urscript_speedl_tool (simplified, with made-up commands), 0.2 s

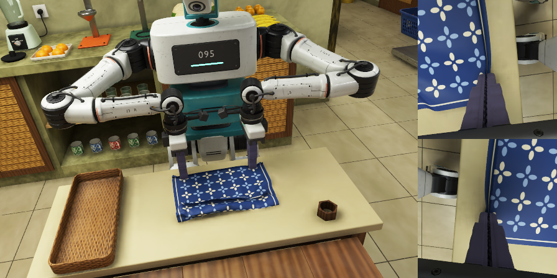R -135 681 828, 0 100 -1, 13 -1 -99, 2. L 86 681 859, 0 100 -1, -13 1 99, 2. Base. Camera 694, -4 55 83, 100 8 0

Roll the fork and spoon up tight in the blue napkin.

right: speedl(in_tool([0.000, 0.017, -0.130, 0.00, 0.00, 0.00]), a=5)
right: rq_move(255)
left: speedl(in_tool([-0.003, -0.015, -0.125, 0.00, 0.00, 0.00]), a=5)
left: rq_move(255)
set_base([0.000, 0.000, 0.00])
